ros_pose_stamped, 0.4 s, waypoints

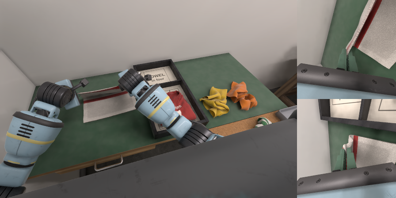R 628 -43 892, 66 3 -75, -71 -30 -64, 5. L 617 200 904, 66 0 -75, -74 -15 -65, 3. Base. Head -15 52. Camera 131 -19 1397, 59 -16 -79, -26 -97 0
right_pose: {position: {x: 0.6276, y: -0.0429, z: 0.8920}, orientation: {x: -0.758, y: 0.546, z: -0.279, w: 0.221}}
right_gripper: {position: 0.0048}
left_pose: {position: {x: 0.6167, y: 0.2001, z: 0.9038}, orientation: {x: -0.711, y: 0.608, z: -0.267, w: 0.231}}
left_gripper: {position: 0.0028}
base: {forward: 0.0000, left: 0.0000, turn_left: 0.000}
head: {pan: -0.263, tilt: 0.909}

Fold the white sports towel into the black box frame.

right_pose: {position: {x: 0.5864, y: -0.0422, z: 0.8720}, orientation: {x: -0.758, y: 0.548, z: -0.277, w: 0.220}}
right_gripper: {position: 0.0042}
left_pose: {position: {x: 0.5754, y: 0.2008, z: 0.8838}, orientation: {x: -0.712, y: 0.600, z: -0.277, w: 0.237}}
left_gripper: {position: 0.0010}
base: {forward: 0.0003, left: 0.0000, turn_left: 0.000}
